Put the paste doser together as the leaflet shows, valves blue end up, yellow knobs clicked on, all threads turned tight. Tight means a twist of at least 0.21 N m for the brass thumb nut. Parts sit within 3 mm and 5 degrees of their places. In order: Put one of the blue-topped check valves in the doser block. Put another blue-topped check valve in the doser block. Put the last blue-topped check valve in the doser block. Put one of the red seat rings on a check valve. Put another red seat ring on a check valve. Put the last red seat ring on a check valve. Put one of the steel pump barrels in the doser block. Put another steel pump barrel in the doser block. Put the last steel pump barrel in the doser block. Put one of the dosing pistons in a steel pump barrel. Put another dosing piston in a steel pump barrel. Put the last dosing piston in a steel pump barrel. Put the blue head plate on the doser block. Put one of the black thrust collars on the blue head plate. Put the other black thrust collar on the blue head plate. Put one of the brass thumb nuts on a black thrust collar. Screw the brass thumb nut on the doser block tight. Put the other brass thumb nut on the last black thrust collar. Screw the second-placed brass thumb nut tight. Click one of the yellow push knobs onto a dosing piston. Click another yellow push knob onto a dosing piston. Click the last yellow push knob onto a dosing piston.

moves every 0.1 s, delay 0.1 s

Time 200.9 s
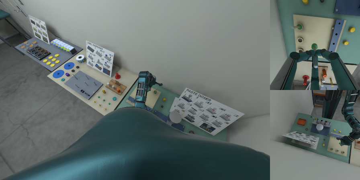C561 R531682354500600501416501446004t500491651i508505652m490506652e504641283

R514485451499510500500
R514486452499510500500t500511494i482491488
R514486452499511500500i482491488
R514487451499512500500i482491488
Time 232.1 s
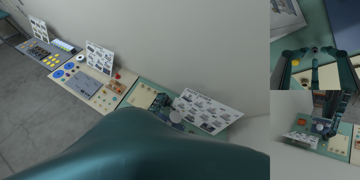C561 R571723327501600500400501491036t500474652i523513652m478513652e517643275

R500504500t500504500i495497499m505497499
R500503500t500501500i498499500m501500500
R500503500t500501500i498499500m501499500
R500504500t500504498i495497498m505497498
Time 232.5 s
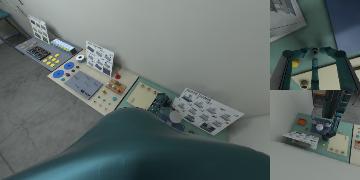C561 R571725327501600500400501491030t500476652i520511652m480512652e518642276

R500504500t500501500i499499500m501500500
R500503500t500503499i496497498m504498499
R500504500t500498502i503502502m497502502
R500504500i503502501
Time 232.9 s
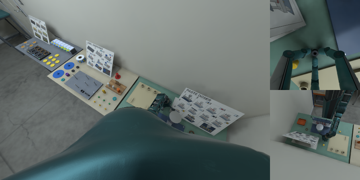C561 R571727327501600500400501491026t500478651i517510651m482510651e518642276

Rt500498501
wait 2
Ri502501501
hold
Rm498501501
hold
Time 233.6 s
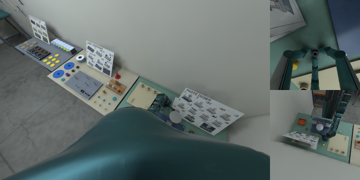C561 R571727328501600500400501491030t500476652i520511652m480511652e519642277

Rt500499500i502501501m497501501
Rt500502500i499500501m501499501
Rt500505500i497498500m503498500
Ri496498500m504498500
Rt500505500i496497500m505497500
Rt500505500i496498500m504498500
Rt500505500i496498500m504498500
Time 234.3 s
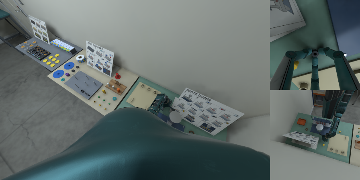C561 R571727328501600500400501491021t500481652i517510652m484509652e519642277

Rt500502498i496498498m504498498
Rt500506496i491495495m509495495
Rt500511494i486492491m515492491
Ri486492492
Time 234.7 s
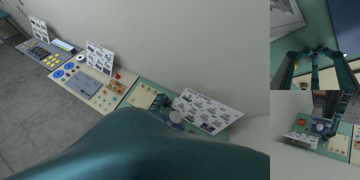C561 R571727328501600500400501491018t500483652i515509652m485508652e519642277

hold
R499495500
R498487501500499500500
R491480506500498500500
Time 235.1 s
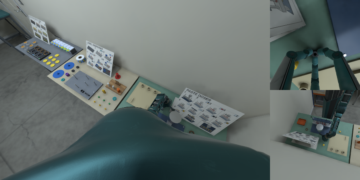C561 R571727327501600500400501491016t500484652i514508651m486508652e518642276

R481476512500497500500
R473473516499497500500
R468471520500498501500
R465470522500498501500
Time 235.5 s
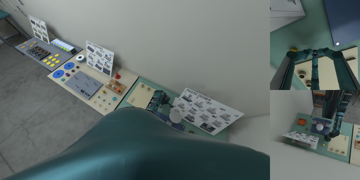C561 R563716332501600500401501487016t500484652i514508651m486508652e513644274

R465471522
R465471522500499500500
R464471522500498500500
R463472522
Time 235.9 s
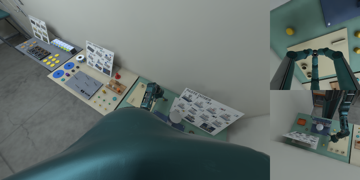C561 R550705340501600500401501485016t500484652i514508651m486508652e508644276

R463473522499499501500
R463473522
R462474521500499501500
R462475522500498501500
